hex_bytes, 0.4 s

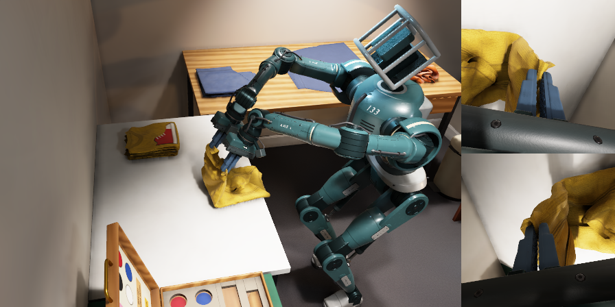R -27 927 1201, -51 84 -19, 80 54 26, 4. L 18 929 1079, -49 85 -19, -81 -52 -26, 6. Base. Camera 1100, 2 63 78, 100 -4 0

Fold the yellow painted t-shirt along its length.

8067AB83C800800800F6980385D83E800800800F447847F0800
